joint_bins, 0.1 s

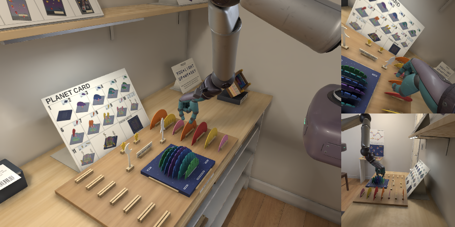R joints -21 68 -40 110 -34 -41 60, 552 -85 154, 6 0 -100, 99 -12 6, 11, tips 15 29 124, 15 65 125, 6 44 72, -10 41 65, -21 40 59. Torso joints 886. Base. Camera 151 656 632, 48 -74 -48, -84 -55 1

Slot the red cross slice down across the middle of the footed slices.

139 136 127 123 129 119 125 28 128 128 128 128 128 128 128 128 128 128 128 128 128 128 128 128 128 128 128
